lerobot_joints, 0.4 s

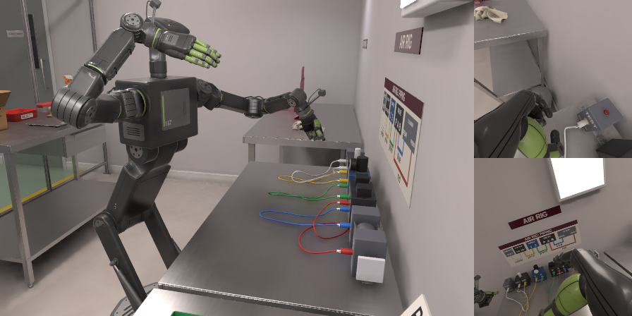R joints 101 63 -34 130 -84 82 -76, 334 -136 481, 21 80 -56, 98 -18 10, 96, tips 15 -12 123, 21 106 124, 4 106 125, -13 107 122, -28 104 102. L joints 46 64 -35 101 43 -95 138, 530 456 125, 59 -19 -78, 18 -92 36, 13, tips 17 -27 106, 17 -67 108, 7 -44 74, -10 -41 65, -21 -40 59. Torso joints 465. Base. Camera 1059 -1122 520, -50 82 -28, 85 52 0
{"right_j1.pos": 100.6, "right_j2.pos": 63.2, "right_j3.pos": -33.7, "right_j4.pos": 130.5, "right_j5.pos": -83.9, "right_j6.pos": 82.0, "right_j7.pos": -76.0, "right_grip.pos": 100, "right_thumb_x.pos": 15.0, "right_thumb_y.pos": -12.0, "right_thumb_z.pos": 123.1, "right_index_x.pos": 21.1, "right_index_y.pos": 105.7, "right_index_z.pos": 124.2, "right_middle_x.pos": 4.0, "right_middle_y.pos": 106.3, "right_middle_z.pos": 125.3, "right_ring_x.pos": -12.5, "right_ring_y.pos": 106.7, "right_ring_z.pos": 121.6, "right_little_x.pos": -28.1, "right_little_y.pos": 104.4, "right_little_z.pos": 102.2, "left_j1.pos": 45.9, "left_j2.pos": 64.1, "left_j3.pos": -35.0, "left_j4.pos": 101.4, "left_j5.pos": 43.4, "left_j6.pos": -95.5, "left_j7.pos": 137.6, "left_grip.pos": 13, "left_thumb_x.pos": 17.3, "left_thumb_y.pos": -27.4, "left_thumb_z.pos": 106.0, "left_index_x.pos": 17.2, "left_index_y.pos": -66.8, "left_index_z.pos": 107.7, "left_middle_x.pos": 6.7, "left_middle_y.pos": -43.9, "left_middle_z.pos": 74.0, "left_ring_x.pos": -10.2, "left_ring_y.pos": -41.2, "left_ring_z.pos": 64.7, "left_little_x.pos": -21.5, "left_little_y.pos": -39.5, "left_little_z.pos": 58.7, "t1.pos": 464.8, "forward.pos": 0.0, "left.pos": 0.0, "turn_left.pos": 0.0}

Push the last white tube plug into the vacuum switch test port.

{"right_j1.pos": 100.6, "right_j2.pos": 63.1, "right_j3.pos": -33.8, "right_j4.pos": 130.3, "right_j5.pos": -84.0, "right_j6.pos": 82.0, "right_j7.pos": -76.1, "right_grip.pos": 100, "right_thumb_x.pos": 14.9, "right_thumb_y.pos": -12.0, "right_thumb_z.pos": 123.1, "right_index_x.pos": 21.1, "right_index_y.pos": 105.6, "right_index_z.pos": 124.3, "right_middle_x.pos": 3.9, "right_middle_y.pos": 106.3, "right_middle_z.pos": 125.3, "right_ring_x.pos": -12.6, "right_ring_y.pos": 106.7, "right_ring_z.pos": 121.6, "right_little_x.pos": -28.2, "right_little_y.pos": 104.3, "right_little_z.pos": 102.2, "left_j1.pos": 35.2, "left_j2.pos": 87.8, "left_j3.pos": -32.0, "left_j4.pos": 126.7, "left_j5.pos": 49.0, "left_j6.pos": -87.1, "left_j7.pos": 147.0, "left_grip.pos": 14, "left_thumb_x.pos": 17.3, "left_thumb_y.pos": -26.9, "left_thumb_z.pos": 106.0, "left_index_x.pos": 17.2, "left_index_y.pos": -66.6, "left_index_z.pos": 107.6, "left_middle_x.pos": 6.7, "left_middle_y.pos": -43.8, "left_middle_z.pos": 73.4, "left_ring_x.pos": -10.2, "left_ring_y.pos": -40.2, "left_ring_z.pos": 65.6, "left_little_x.pos": -21.1, "left_little_y.pos": -39.6, "left_little_z.pos": 59.2, "t1.pos": 464.5, "forward.pos": 0.0, "left.pos": 0.0, "turn_left.pos": 0.0}
